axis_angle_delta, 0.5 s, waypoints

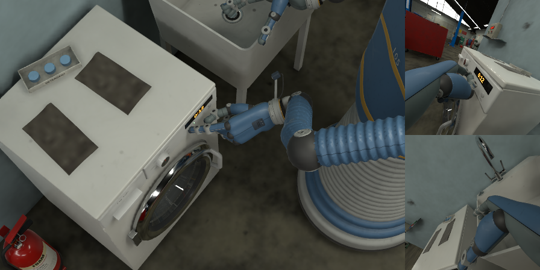R 513 -330 947, 79 52 -32, 53 -84 -7, 154, tips 26 -17 196, 37 167 199, 7 168 200, -22 168 194. L 656 -103 733, 67 -51 -54, -67 -72 -15, 0, tips 56 -124 152, 48 -173 196, 9 -64 103, -18 -60 95. Camera 712 796 2566, -1 -41 -91, -99 11 -5

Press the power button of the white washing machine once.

right position: 0.1 -0.1 0.0; rotation: -0.65 -0.76 -0.03 0.1
left position: -0.1 0.2 0.0; rotation: 0.25 0.22 -0.94 0.5; thumb: 0.0 -0.1 -0.1; index: 0.2 -0.3 -0.3; middle: 0.0 0.0 0.0; ring: 0.0 0.0 0.0
